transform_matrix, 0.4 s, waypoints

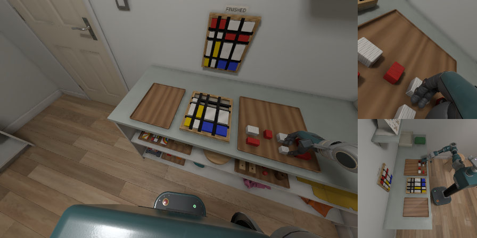R 384 -455 53, 0 -1 -100, 98 -19 0, 33, tips 15 23 125, 24 71 125, 6 71 125, -10 40 66, -22 39 60. Base. Camera 123 3 554, 58 7 -81, 12 -99 0
matrix: 0.188 0.982 -0.002 0.384 0.982 -0.188 -0.006 -0.455 -0.006 -0.001 -1.000 0.053; gripper: 0.033; thumb: 0.015 0.023 0.125; index: 0.024 0.071 0.125; middle: 0.006 0.071 0.125; ring: -0.010 0.040 0.066; little: -0.022 0.039 0.060
base: 0.000 0.000 0.000

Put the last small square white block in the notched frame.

matrix: 0.188 0.982 -0.002 0.384 0.982 -0.188 -0.006 -0.453 -0.007 -0.001 -1.000 0.032; ring: -0.010 0.041 0.066; little: -0.021 0.039 0.060
